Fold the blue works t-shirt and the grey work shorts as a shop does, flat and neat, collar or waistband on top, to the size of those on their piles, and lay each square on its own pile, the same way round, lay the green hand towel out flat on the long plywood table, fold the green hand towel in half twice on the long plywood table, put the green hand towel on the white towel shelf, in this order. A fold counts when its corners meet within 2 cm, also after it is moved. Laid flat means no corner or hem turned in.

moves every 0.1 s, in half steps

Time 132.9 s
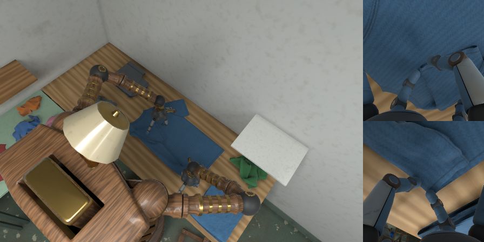C561 R535924369500600500577500437022t500479679i646500657m500521679r354500658e590791306 L479918481500600500578500438024t500522677i645500658m500478677r359500662e390793489

R492498492 L462494483500464500500t500497499i501500500m500505498r495500496
R492500492 L463496484500464500500t500488494i495500504m500517491r498500498e470508500
R492500492 L465498485500466500500t500501501i499500500m500499501r497500497e468512499
R492498492 L470498485500466500500t500495497i499500501m500508496r501500500
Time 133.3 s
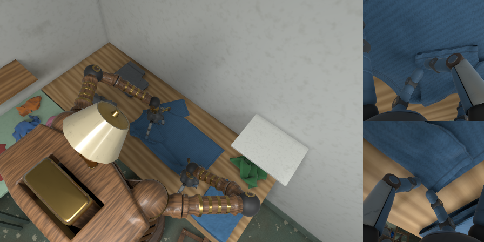C561 R533924367500600500577500437022t500479679i646500657m500521679r354500658e590792305 L471917478500600500592500461014t500518676i640500663m500485675r356500659e382793489

R494498493 L471498485500466500500t500506504i506500494m500491506r498500498
R495498491 L473500486500466500500t500498499i504500496m500502499r501500501
R494498493 L471502485499464502500t500492496i499500500m500510494r505500504
R496498494 L473502486499466502500t500503502i505500496m500495503r499500499
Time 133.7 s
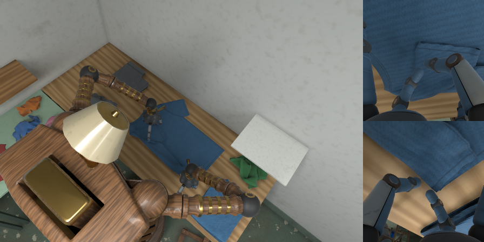C561 R532924366500600500577500437022t500479679i646500657m500521679r354500658e590792305 L465917475500600500599500488004t500513674i638500665m500489672r358500661e376795488

R496498494 L476504485500466500500t500507504i509500492
R496496494 L478508486500466500500
R495494496 L481508489500466500500i505500496
R495492496 L486508492500466500500
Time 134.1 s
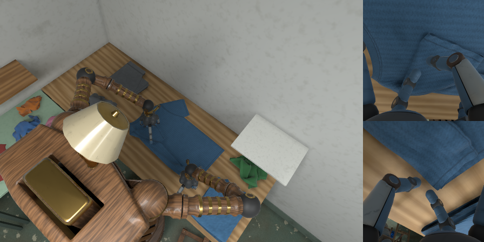C561 R532923365500600500577500437022t500479679i646500657m500521679r354500658e590792304 L461919472500600500599500515024t500522679i646500658m500479679r355500658e371798487

R496488498 L492512494500474500500i501500499
R498482499 L495518496500482500500
R500474500 L498520499500490500500
R502470501 L498520499
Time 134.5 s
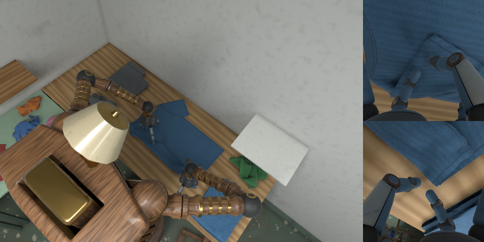C561 R532919365500600500577500437022t500479679i646500657m500521679r354500658e590789304 L460923472500600500596500527024t500522679i646500657m500478679r355500658e369802486

R502474501 L498516499
R500484500 L499510497
R498492499
hold
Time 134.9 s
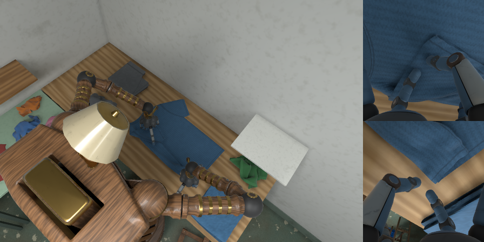C561 R532916365500600500577500437022t500479679i646500657m500521679r354500658e590786303 L460925472500600500596500527024t500522679i646500657m500478679r355500658e370804486

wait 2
L499498502
L500498504
L502500505500502500500
L503500508
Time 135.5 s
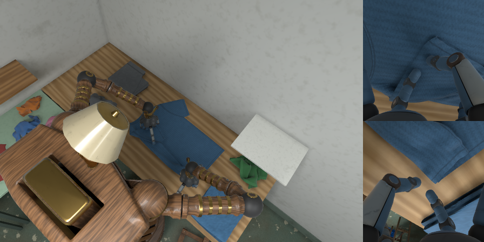C561 R532916365500600500577500437022t500479679i646500657m500521679r354500658e590786303 L460925473500600500597500526024t500522679i646500657m500478679r355500658e370804486

L505498513500502500500
L505498518500504500500
L505498518500504500500
L506498516500504500500
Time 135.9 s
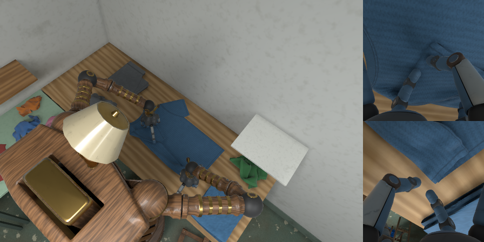C561 R532916365500600500577500437022t500479679i646500657m500521679r354500658e590786303 L462925476500600500597500524024t500522679i646500657m500478679r355500658e371803486

L506498516501504498500
L505498518501504498500
L505500518500504500500
L506500516500504500500
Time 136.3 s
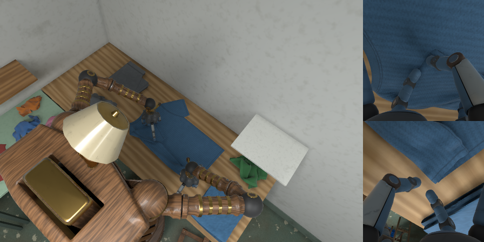C561 R532916365500600500577500437022t500479679i646500657m500521679r354500658e590786303 L463925480500600500598500521024t500522679i646500657m500478679r355500658e373803487

L507498514
L504498511502502501500
L501498507
L500498504500502500500
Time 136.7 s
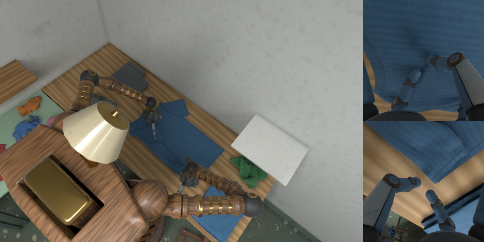C561 R532916365500600500577500437022t500479679i646500657m500521679r354500658e590786303 L464925483499600500598501519024t500522679i646500657m500478679r355500658e374802487

hold
hold
hold
L498494495
L494490493
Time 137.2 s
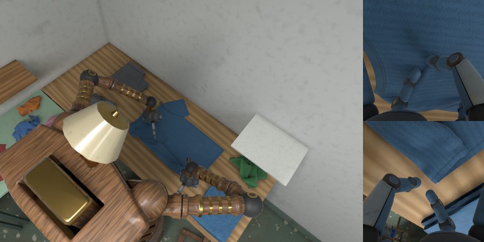C561 R532916365500600500577500437022t500479679i646500657m500521679r354500658e590786303 L465925483500600500598500518024t500522679i646500657m500478679r355500658e374802487

L491484490
L486478483
L479482473
L474490465
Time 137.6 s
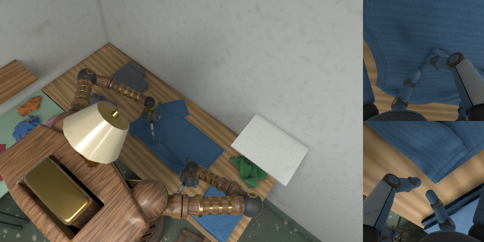C561 R532916365500600500577500437022t500479679i646500657m500521679r354500658e590786303 L462921480500600500598500519024t500522679i646500657m500478679r355500658e371799487

L471496457
L467498455500500500500
L471500461
L480504471
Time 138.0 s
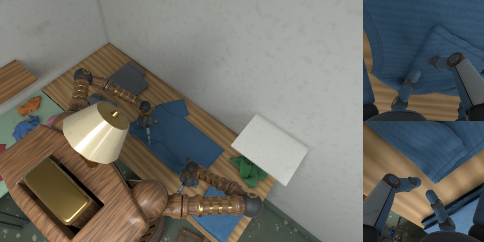C561 R532916365500600500577500437022t500479679i646500657m500521679r354500658e590786303 L456921471500600500598500518024t500522679i646500657m500478679r355500658e366799486

L488514484
L495524491
L499522497
L498514499
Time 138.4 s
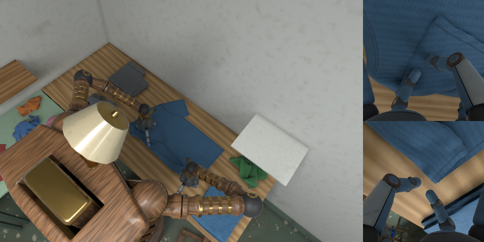C561 R532916365500600500577500437022t500479679i646500657m500521679r354500658e590786303 L454925469500600500598500518024t500522679i646500657m500478679r355500658e366802486

L498506499
hold
hold
hold
L500500500
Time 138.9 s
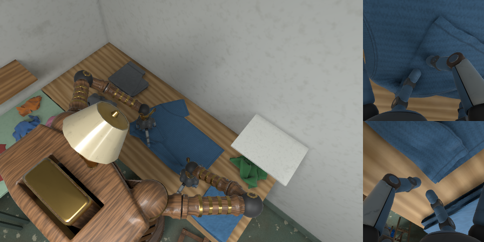C561 R532916365500600500577500437022t500479679i646500657m500521679r354500658e590786303 L454926469500600500598500518024t500522679i646500657m500478679r355500658e366802486

L501500503
L502500505500502500500
L504500511500504500500
L506500516500504500500
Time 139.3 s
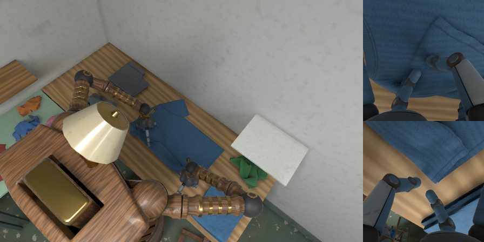C561 R532916365500600500577500437022t500479679i646500657m500521679r354500658e590786303 L455926470500600500599500517023t500521679i646500657m500478679r355500658e367802486

L508500517500504500500m500500499
L509500519501504498500
L509498519501504498500t500501500
L507498518500506500500m500499500
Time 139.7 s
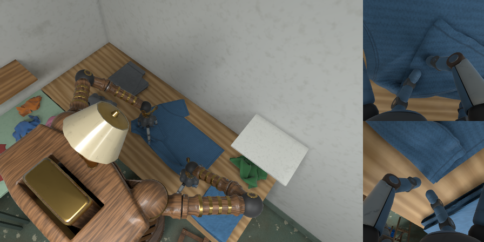C561 R532916365500600500577500437022t500479679i646500657m500521679r354500658e590786303 L457926474500600500599500514023t500521679i646500657m500479678r355500658e368801486

L507500518500506500500
L507500518500504500500m500499501
L507498518502504501500
L506498516t500496498i498500502m500505497r502500502
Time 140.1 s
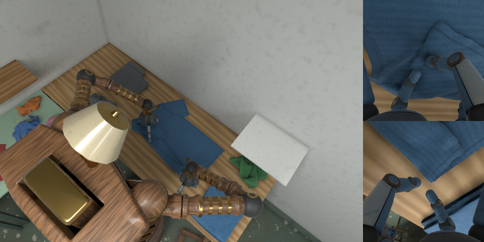C561 R532916365500600500577500437022t500479679i646500657m500521679r354500658e590786303 L459926479500600500600500510025t500522678i646500657m499478679r355500658e370800487

L506500511501502498500t500493497i493500506m501511495r506500505
L503500508501502498500t500493497i492500506m501511495r508500506
L501498503500502500500i492500506r508500506
L500498500i492500506m500501500r508500506
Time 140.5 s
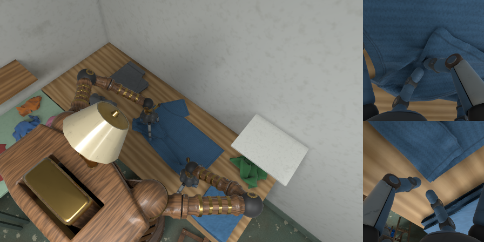C561 R532916365500600500577500437022t500479679i646500657m500521679r354500658e590786303 L460926481500600500600500508007t500514675i638500664m500488674r362500664e371800487

Lt500501501i492500506m500497502r508500505
Lt500502502i492500505m500495503r508500505
Lt500503502r506500504
Li499500501m500497502r501500501
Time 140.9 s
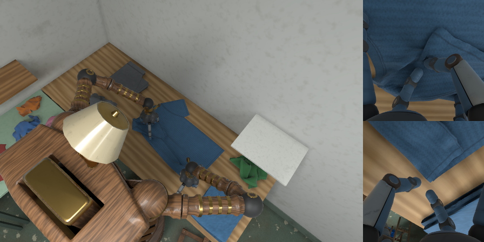C561 R532916365500600500577500437022t500479679i646500657m500521679r354500658e590786303 L460926481500600500600500508012t500516677i628500670m500484676r372500670e371800487

Lt500502501i504500498m500497501r496500498
Li506500496m500498501r493500496
Li507500495m500498501r493500495
Li506500495r494500496
Li505500496r495500496
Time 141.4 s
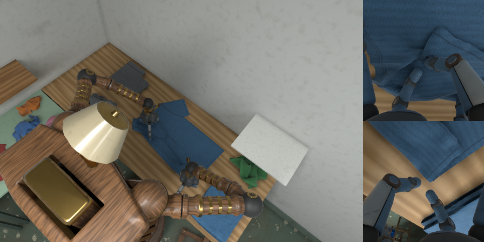C561 R532916365500600500577500437022t500479679i646500657m500521679r354500658e590786303 L460926481500600500600500508015t500517677i636500665m500482677r364500665e371800487

Lt500502501i504500497r496500497
Li504500497m500498501r497500497
Lr497500498
L497498497
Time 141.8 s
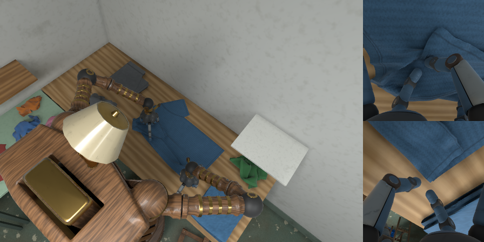C561 R532916365500600500577500437022t500479679i646500657m500521679r354500658e590786303 L460926481500600500600500508016t500518678i641500662m500482678r358500661e371800487

L496500494i502500499r498500499e499510497
L493500490500498500500
L491498485r499500499
L488500482500496500500i500500499r499500499
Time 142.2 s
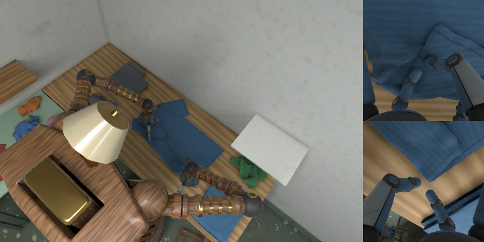C561 R532916365500600500577500437022t500479679i646500657m500521679r354500658e590785303 L459926479500600500600500509018t500518678i643500661m500481678r358500661e370801487

L487500479500496500500i501500499
L486500477500496500500i501500499
L486500477500496500500
L486498477500496500500
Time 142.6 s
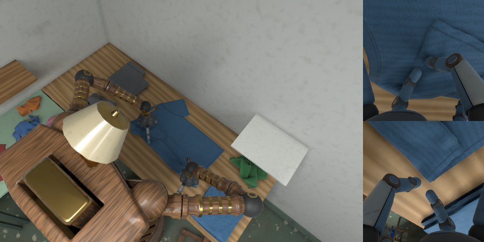C561 R532916365500600500577500437022t500479679i646500657m500521679r354500658e590785303 L456926474500600500599500513018t500518678i644500660m500481678r358500661e367802486

L485498478500496500500
L486500477500496500500
L486500477500496500500
L485500478500496500500
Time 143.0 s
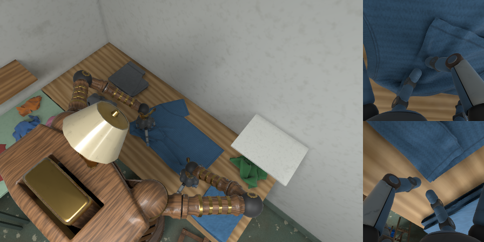C561 R532916365500600500577500437022t500479679i646500657m500521679r354500658e590785303 L453926469500600500599500516018t500519678i644500660m501481678r358500661e365802486

L485500478500496500500
L489500480
L492498483499498502500
L493498490
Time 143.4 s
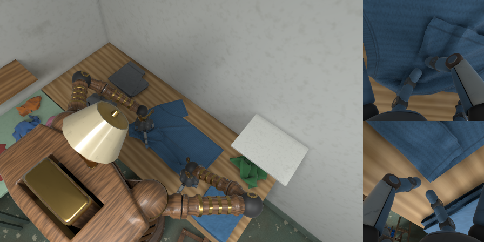C561 R532916365500600500577500437022t500479679i646500657m500521679r354500658e590785303 L451926466500600500598500518018t500519678i644500660m501481678r358500661e363803485

L496500494500498500500
L497500497
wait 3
Lr497500497
L499496497t500501500
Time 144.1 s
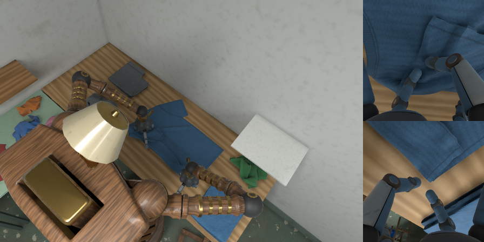C561 R532916365500600500577500437022t500479679i646500657m500521679r354500658e590785303 L451926465500600500598500519018t500519678i644500660m501481678r358500661e363803485

L499490497t500503501i501500499m499497501r496500496
L499480497t500505501i502500498m499495501
L499470497t500505500m500495500r497500497
L497462501t500503500
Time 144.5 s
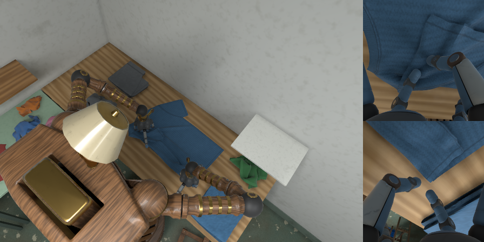C561 R532916365500600500577500437022t500479679i646500657m500521679r354500658e590785303 L451922465500600500598500519027t500524679i645500658m500477679r359500662e362801485

L495456507m500498500r497500497
L493462510r497500497
L491472511r497500497
L492480508r497500497
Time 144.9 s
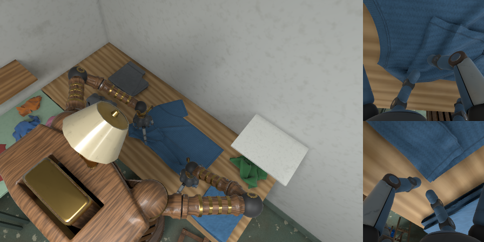C561 R532916365500600500577500437022t500479679i646500657m500521679r354500658e590785303 L450914467500600500598500519030t500525679i645500658m500476678r362500664e359794486

L497488503
L499494502r495500496
Lr494500495
L498498499
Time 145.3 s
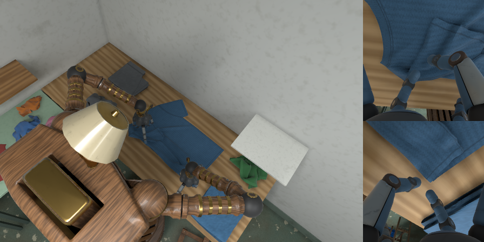C561 R532916365500600500577500437022t500479679i646500657m500521679r354500658e590785303 L449913468500600500598500519030t500525679i645500658m500476678r361500664e359793486

Lr495500496
Lr495500496
L493500495500498500500r495500496
L488500493500494500500r497500497
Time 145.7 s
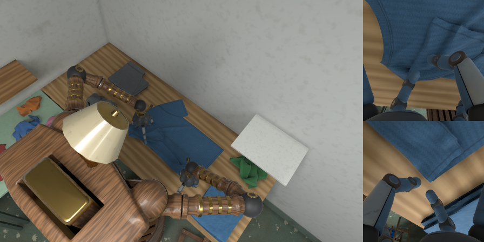C561 R532916365500600500577500437022t500479679i646500657m500521679r354500658e590785303 L449913468500600500598500519030t500525679i645500658m500476678r356500660e358793486

L481498489500486500500
L473500486500478500500
L465502480500470500500
L459502478500466500500
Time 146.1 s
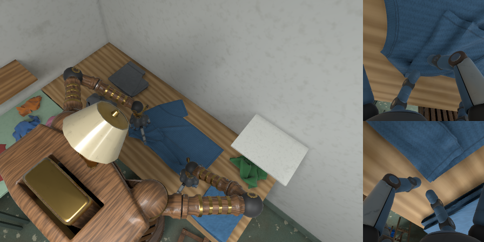C561 R532916365500600500577500437022t500479679i646500657m500521679r354500658e590785303 L443913465500600500594500535030t500525679i645500658m500476678r354500658e352795484

L462504477500464500500
L466508478500462500500
L469510482500462500500
L474510484500464500500
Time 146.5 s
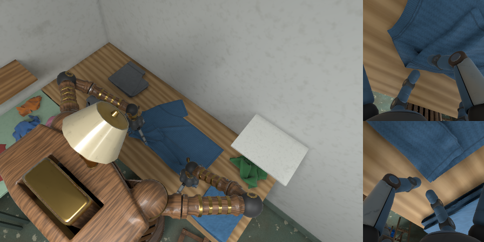C561 R532916365500600500577500437022t500479679i646500657m500521679r354500658e590785303 L436915460500600500579500561030t500525679i646500658m500476678r354500658e343800479

L480516487500470500500
L485524489500476500500
L489530491500482500500
L492532492500490500500
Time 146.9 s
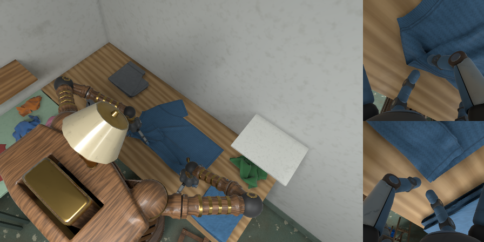C561 R532916365500600500577500437022t500479679i646500657m500521679r354500658e590785304 L432920458500600500566500575030t500525679i646500658m500476678r354500658e338807476

L496524494502494501500
L499514497502496501500
L499506497
hold
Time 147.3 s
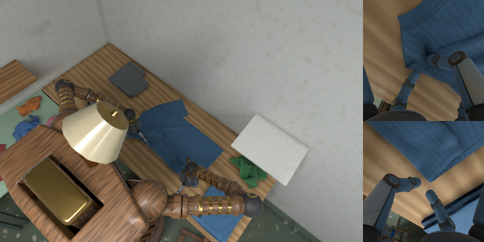C561 R532916365500600500577500437022t500479679i646500657m500521679r354500658e590785304 L432924458500600500563500577030t500525679i646500658m500476678r354500658e338810475

hold
Lt500495500m500504501
hold
Lt500495500m500505500
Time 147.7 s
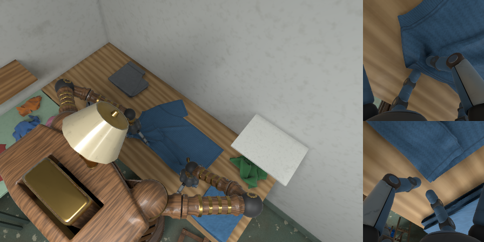C561 R532916365500600500577500437022t500479679i646500657m500521679r354500658e590785304 L432924458500600500563500577022t500520679i646500658m500478680r354500658e338810475

Lt500495500m500506500
Lt500495500m500506500
Lt500494500m500506500
Lt500494499m500507499
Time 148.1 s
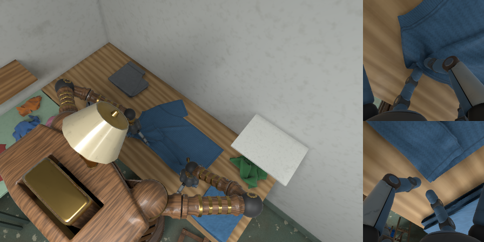C561 R532916365500600500577500437022t500479679i646500657m500521679r354500658e590785304 L432924458500600500563500577010t500514679i646500658m500485680r354500658e338810475

Lt500494499m500507499
Lt500494500m500507499
Lt500495500m500507499
Lt500493499m500509501
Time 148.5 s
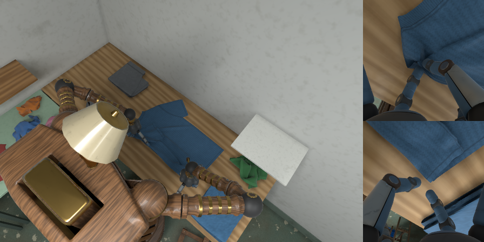C561 R532916365500600500577500437022t500479679i646500657m500521679r354500658e590785304 L432924458500600500563500577003t500511681i646500658m500488682r354500658e338810475

hold
Lt500484491i497500503m500523485r503500503
Lt500473482i493500506m500543470r508500506
Lt500465474i492500506m500554456
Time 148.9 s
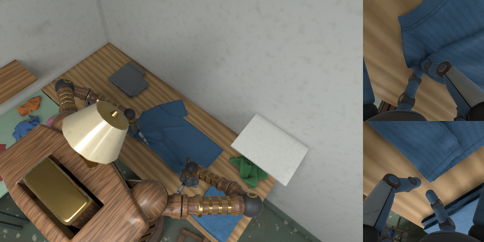C561 R532916365500600500577500437022t500479679i646500657m500521679r354500658e590785304 L432924458500600500563500577000t500507680i641500662m500488684r360500662e338810475

Li492500506m500554457r508500506
Li492500506r508500506
Li492500505r508500505
Li492500505r508500505
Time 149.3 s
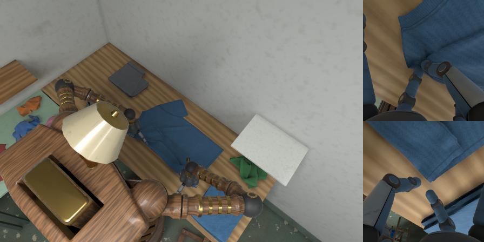C561 R532916365500600500577500437022t500479679i646500657m500521679r354500658e590785304 L432924458500600500563500577000t500507680i631500669m500489684r370500669e338810475

Li492500505r508500505
Li492500505r508500505
Li491500505r509500505
Li492500504r508500504
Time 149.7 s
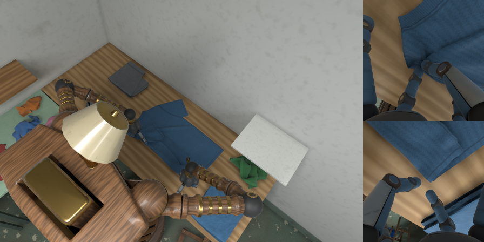C561 R532916365500600500577500437022t500479679i646500657m500521679r354500658e590785304 L432924458500600500563500577000t500507680i621500675m500489684r379500675e338810475

Li494500503r506500503
Li496500502r504500502
hold
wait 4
L498498499
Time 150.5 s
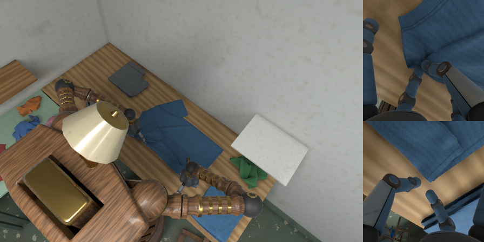C561 R532916365500600500577500437022t500479679i646500657m500521679r354500658e590785304 L432924458500600500563500577000t500507680i616500677m500489684r384500677e338810475

L497496501
L498490504
L498486505
L495482507
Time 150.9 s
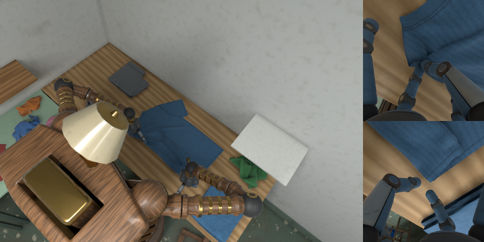C561 R532916365500600500577500437022t500479679i646500657m500521679r354500658e590785304 L431922459500600500564500577000t500507680i616500677m500489684r384500677e338809475

L495478507
L495480507
L496484505
L497490503
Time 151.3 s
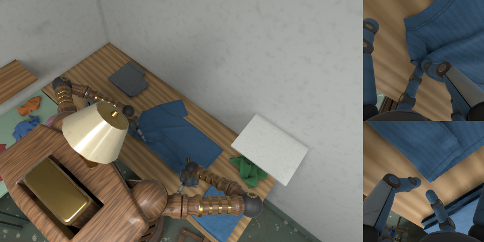C561 R532916365500600500577500437022t500479679i646500657m500521679r354500658e590785304 L430918460500600500563500577000t500507680i616500677m500489684r384500677e336805475

L499494502
L500496500
hold
L499498497
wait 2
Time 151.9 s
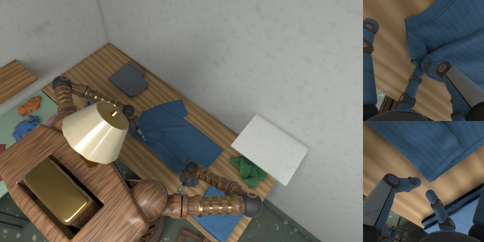C561 R532916365500600500577500437022t500479679i646500657m500521679r354500658e590785304 L430917461500600500563500577000t500507680i616500677m500489684r384500677e336805475

L497498501
L495496502497500501500
L493494506
L489492510497500503500
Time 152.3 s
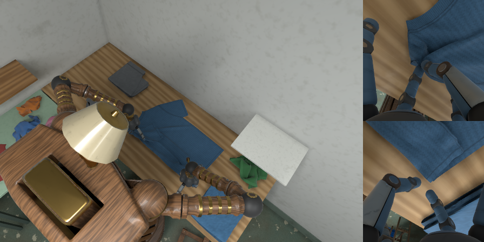C561 R532916365500600500577500437022t500479679i646500657m500521679r354500658e590785304 L429917462499600499563502577000t500507680i616500677m500489684r384500677e335804475

L485490513496500505500
L486490518496500505500
L489492521494500504500
L493494521493500506500
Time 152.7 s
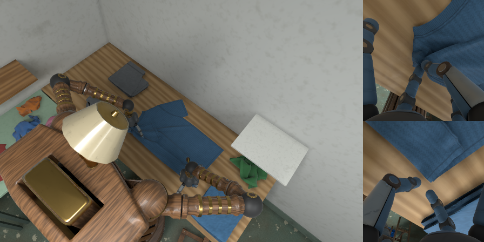C561 R532916365500600500577500437022t500479679i646500657m500521679r354500658e590785304 L426915466496600494563507577000t500507680i616500677m500489684r384500677e335800476

L499498522492500508500
L506502522492500508500
L510508522492500508500
L514510517492500508500
